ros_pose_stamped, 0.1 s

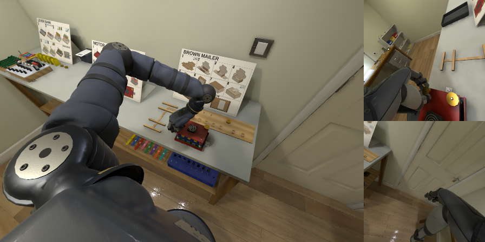R 358 -451 331, 0 0 -100, 100 0 0, 96, tips 15 -12 123, 21 106 124, 4 106 125, -13 107 122, -28 104 102. L 408 305 95, -2 0 -100, 80 -60 -1, 16, tips 15 -32 124, 24 -63 125, 5 -63 125, -10 -43 56, -22 -42 51. Base. Head 38 50. Camera 111 48 624, 50 40 -77, 62 -78 0
right_pose: {position: {x: 0.3579, y: -0.4514, z: 0.3310}, orientation: {x: -0.707, y: -0.707, z: 0.000, w: 0.001}}
right_gripper: {position: 0.0960}
right_thumb: {thumb_x: 0.0149, thumb_y: -0.0120, thumb_z: 0.1231}
right_index: {index_x: 0.0211, index_y: 0.1056, index_z: 0.1242}
right_middle: {middle_x: 0.0039, middle_y: 0.1062, middle_z: 0.1253}
right_ring: {ring_x: -0.0126, ring_y: 0.1067, ring_z: 0.1216}
right_little: {little_x: -0.0282, little_y: 0.1044, little_z: 0.1022}
left_pose: {position: {x: 0.4081, y: 0.3048, z: 0.0948}, orientation: {x: -0.893, y: -0.450, z: 0.010, w: 0.003}}
left_gripper: {position: 0.0163}
left_thumb: {thumb_x: 0.0153, thumb_y: -0.0318, thumb_z: 0.1242}
left_index: {index_x: 0.0237, index_y: -0.0628, index_z: 0.1249}
left_middle: {middle_x: 0.0052, middle_y: -0.0634, middle_z: 0.1247}
left_ring: {ring_x: -0.0103, ring_y: -0.0433, ring_z: 0.0558}
left_little: {little_x: -0.0221, little_y: -0.0423, little_z: 0.0505}
base: {forward: 0.0000, left: 0.0000, turn_left: 0.000}
head: {pan: 0.670, tilt: 0.880}

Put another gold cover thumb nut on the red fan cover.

right_pose: {position: {x: 0.3575, y: -0.4518, z: 0.3310}, orientation: {x: -0.707, y: -0.707, z: 0.000, w: 0.000}}
left_pose: {position: {x: 0.4066, y: 0.3041, z: 0.0926}, orientation: {x: -0.889, y: -0.458, z: -0.004, w: -0.010}}
left_gripper: {position: 0.0039}
left_thumb: {thumb_x: 0.0153, thumb_y: -0.0312, thumb_z: 0.1237}
left_index: {index_x: 0.0242, index_y: -0.0638, index_z: 0.1249}
left_ring: {ring_x: -0.0105, ring_y: -0.0435, ring_z: 0.0556}
left_little: {little_x: -0.0217, little_y: -0.0424, little_z: 0.0504}
head: {pan: 0.667, tilt: 0.880}
